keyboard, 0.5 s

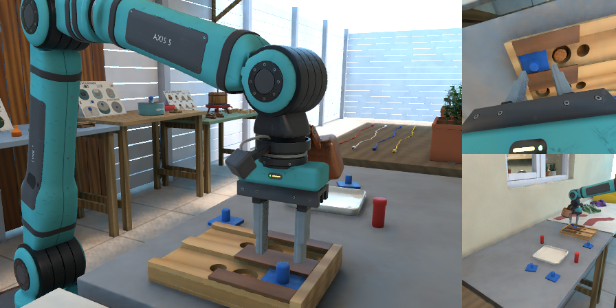R 67 229 499, 0 100 0, -87 0 49, 44. Camera 304, 0 19 98, 100 0 0

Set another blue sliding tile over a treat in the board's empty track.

> a32 r3 w119 e1
